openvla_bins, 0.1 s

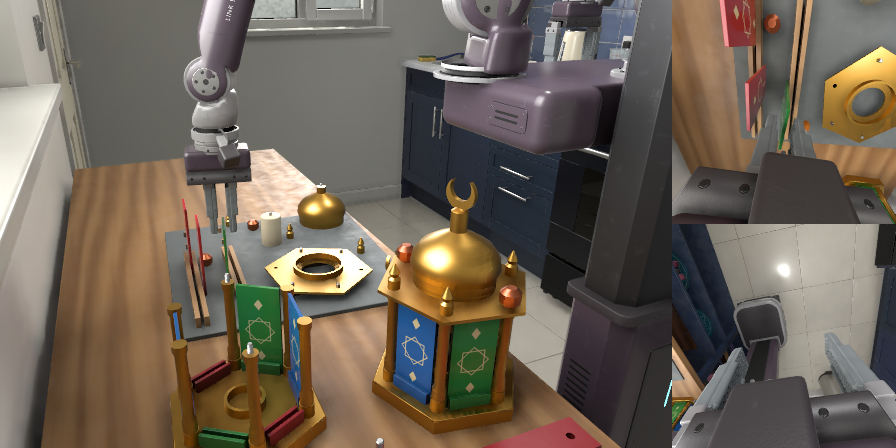R 506 -350 1179, 0 92 39, 92 -15 36, 94. L -178 -1 860, 0 92 38, 98 -8 20, 18. Base. Camera 464, 0 -92 -39

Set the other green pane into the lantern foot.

128 128 128 128 128 128 255 128 128 128 128 128 128 49 128 128 128
